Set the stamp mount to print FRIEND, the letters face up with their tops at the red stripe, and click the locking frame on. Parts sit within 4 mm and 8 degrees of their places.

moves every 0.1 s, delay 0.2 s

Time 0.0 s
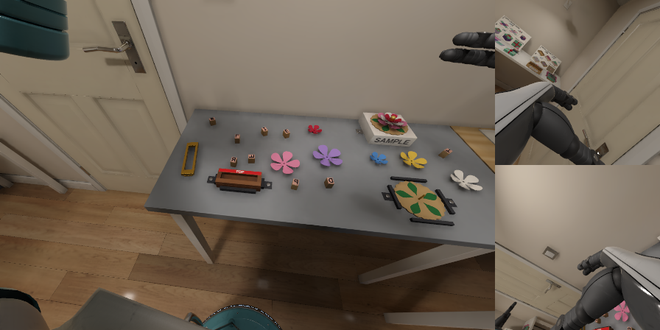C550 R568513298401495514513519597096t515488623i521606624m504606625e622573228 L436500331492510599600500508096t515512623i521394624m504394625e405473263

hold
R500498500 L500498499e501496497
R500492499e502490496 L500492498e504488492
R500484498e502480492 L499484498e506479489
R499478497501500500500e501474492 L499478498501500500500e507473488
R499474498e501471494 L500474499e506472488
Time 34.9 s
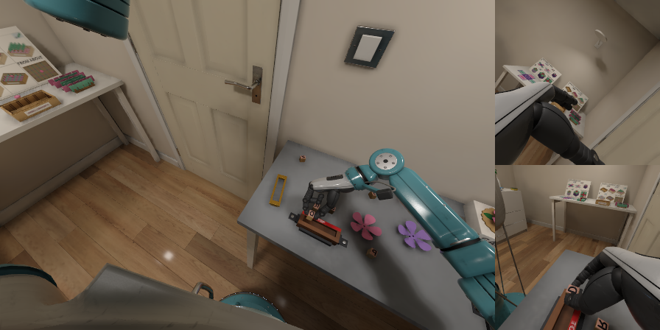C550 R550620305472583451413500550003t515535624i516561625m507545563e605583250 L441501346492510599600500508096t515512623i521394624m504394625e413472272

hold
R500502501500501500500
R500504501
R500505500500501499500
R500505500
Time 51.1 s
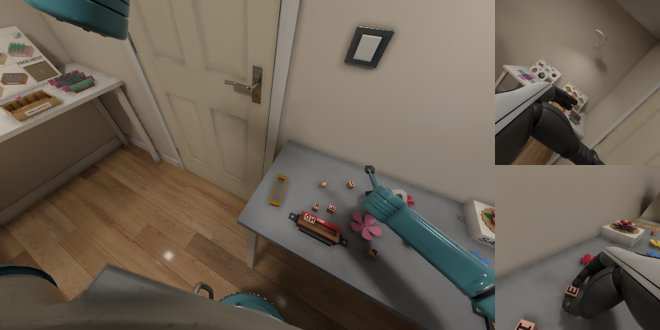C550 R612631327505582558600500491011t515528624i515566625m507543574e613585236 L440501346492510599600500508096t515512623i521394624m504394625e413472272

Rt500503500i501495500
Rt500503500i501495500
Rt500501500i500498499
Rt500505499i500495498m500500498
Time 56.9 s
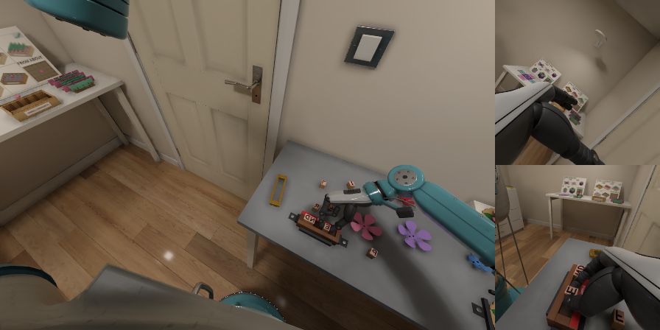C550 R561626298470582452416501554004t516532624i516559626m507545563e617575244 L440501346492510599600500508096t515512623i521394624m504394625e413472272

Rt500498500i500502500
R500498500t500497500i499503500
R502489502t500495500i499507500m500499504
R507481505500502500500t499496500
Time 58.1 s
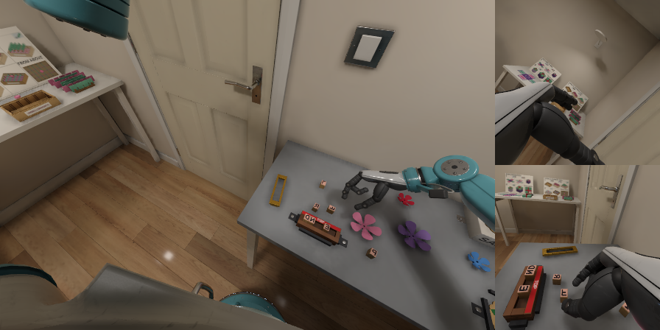C550 R581617314453582467444501583015t515525624i515568626m506544572e622569240 L440501346492510599600500508096t515512623i521394624m504394625e413472272

R538503527501525500500
R537504527501523500500
R531505523501517500500
R523505518500511499500
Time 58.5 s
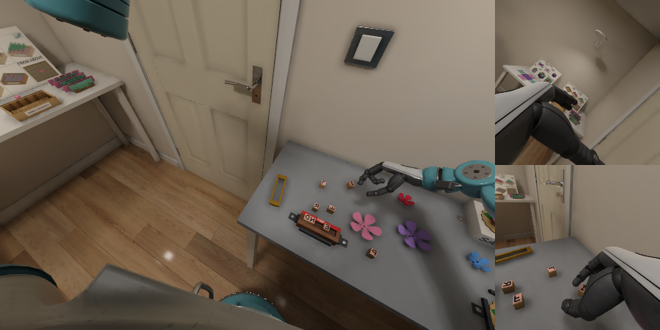C550 R599618327442581490484500599015t515525624i515568626m506543574e623568238 L440501346492510599600500508096t515512623i521394624m504394625e413472272

R514504511500505499500
R507502507
R504501503
R501500501
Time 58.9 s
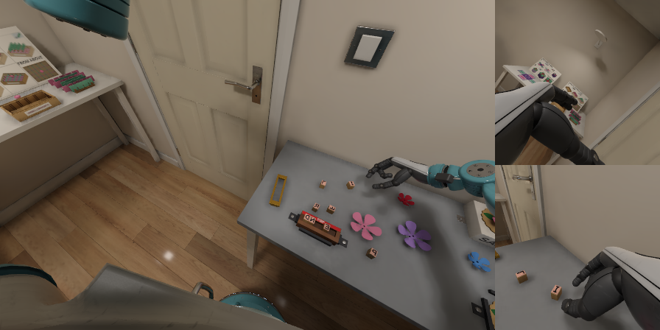C550 R608620334442581498498500600015t515525624i515568626m506543574e621569242 L440501346492510599600500508096t515512623i521394624m504394625e413472272

hold
hold
R495504502500501500500t500498500i500502499
R489509505
R483514507i500502500
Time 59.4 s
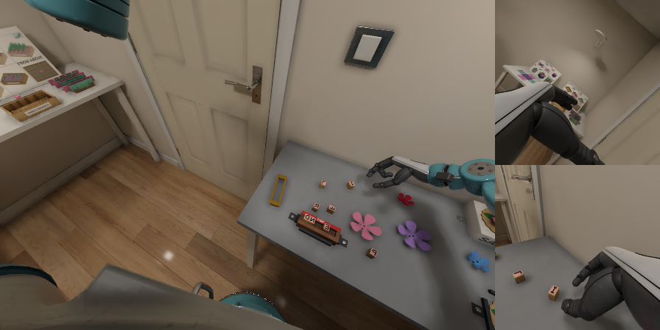C550 R609620335442582499498500600015t515525624i515568626m506543574e621569244 L441501346492510599600500508096t515512623i521394624m504394625e413472272

R481516507
R482517506
R485516503e494505504
R489512501e497503502
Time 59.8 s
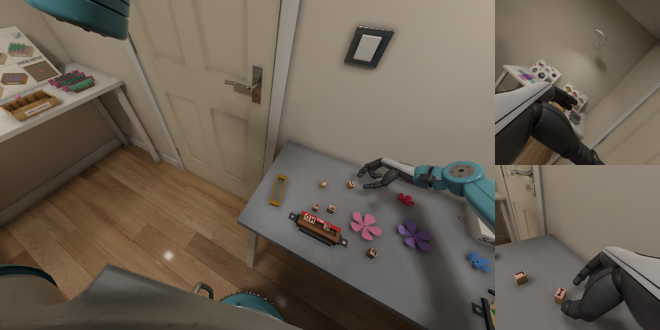C550 R602625337442581499498500600018t515524624i515570625m506544574e618572245 L441501346492510599600500508096t515512623i521394624m504394625e413472272

R494508501
hold
R499501500
hold
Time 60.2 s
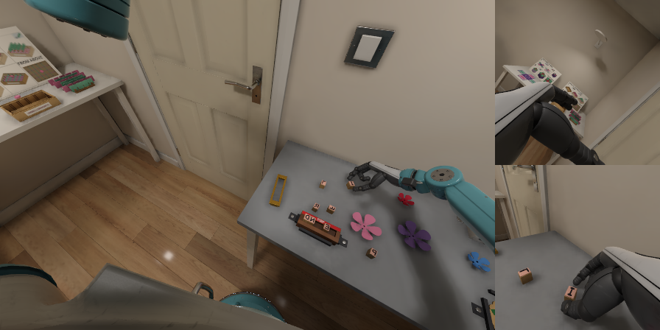C550 R598630338442582499498500600018t515524624i515570626m506544574e616574247 L441501346492510599600500508096t515512623i521394624m504394625e413472272

hold
Rt500503500i500496500
Rt500505500i500494500
Ri500494500
Rt500504500i500494500
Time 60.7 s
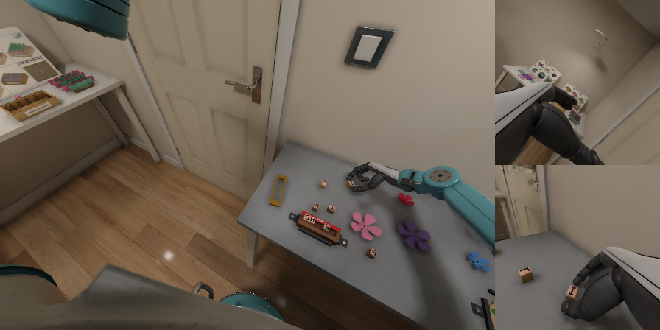C550 R597631338442582499498500600017t515524624i515570626m506544574e616574247 L441501346492510599600500508096t515512623i521394624m504394625e413472272

Rt500504500i500494500
Ri500494500
Rt500499500i500498499
Rt501504499i501494498m500500499
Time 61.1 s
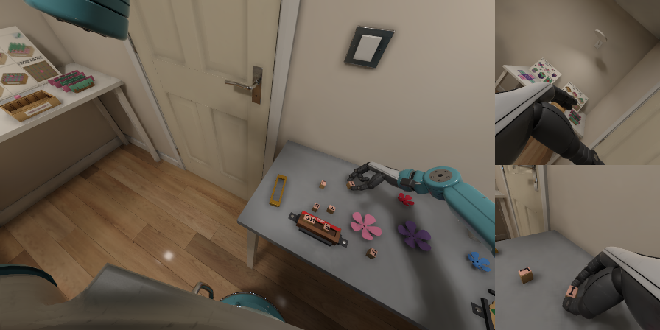C550 R597631338442582499498500600009t515529624i516563626m506544574e616574247 L440501346492510599600500508096t515512623i521394624m504394625e413472272

Rt501509498i502491497m500500497
Rt501512497i502490497
R500498500i501491497m500500497
R500490500500502501500i501490497m500500497
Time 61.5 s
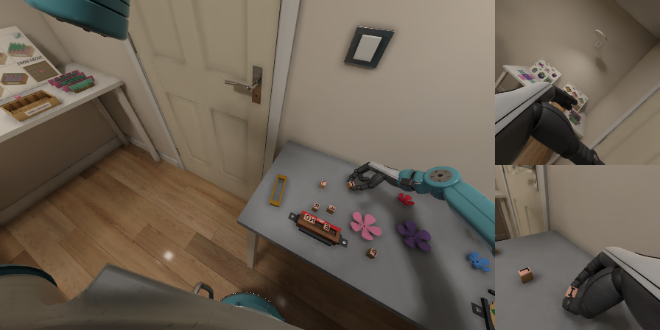C550 R597631338442582499498500600008t515529624i516560625m506544573e616574247 L440501346492510599600500508096t515512623i521394624m504394625e413472272

R500481500500505500500t501511497m500500497
R501474499500512500500m500500497
R500470498500518500500
R499473498500517500500m500500497
